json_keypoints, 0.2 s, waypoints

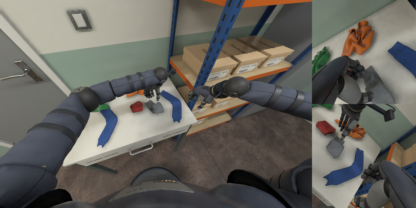R 458 -251 963, 0 0 -100, 91 42 0, 44, tips 15 17 124, 21 76 125, 4 76 125, -13 77 122, -27 79 109. L 573 -39 905, -17 -12 -98, -82 -53 21, 40, tips 15 -19 125, 21 -74 125, 4 -75 125, -12 -75 122, -27 -77 109. Base. Head -5 52. Camera 125 -7 1408, 61 -5 -79, -9 -100 0
{"right": {"points": [458.3, -250.7, 1083.2, 429.4, -263.9, 963.2, 487.5, -237.1, 963.3], "thumb": [15.3, 17.1, 124.0], "index": [20.9, 75.9, 124.9], "middle": [4.1, 76.2, 125.4], "ring": [-12.6, 76.7, 121.7], "little": [-27.2, 78.5, 109.3]}, "left": {"points": [594.0, -25.1, 1022.4, 548.7, -55.5, 911.3, 598.1, -23.2, 898.7], "thumb": [14.9, -19.1, 124.5], "index": [21.1, -74.3, 125.0], "middle": [4.3, -74.6, 125.1], "ring": [-12.1, -75.2, 121.7], "little": [-27.1, -76.6, 108.9]}, "base": [0.0, 0.0, 0.000], "head": [-0.088, 0.907]}

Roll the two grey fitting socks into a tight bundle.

{"right": {"points": [458.4, -250.6, 1083.2, 429.4, -263.8, 963.2, 487.6, -237.0, 963.3], "thumb": [15.2, 17.2, 124.0], "index": [20.9, 75.8, 124.9], "middle": [4.3, 76.7, 124.6], "ring": [-12.6, 77.3, 121.7], "little": [-27.1, 78.3, 109.7]}, "left": {"points": [591.4, -26.6, 1021.8, 546.0, -55.9, 910.5, 595.8, -24.4, 898.2], "thumb": [14.9, -19.2, 124.5], "middle": [4.7, -75.0, 125.2], "ring": [-12.1, -75.3, 121.7], "little": [-27.0, -76.7, 108.9]}, "head": [-0.086, 0.907]}
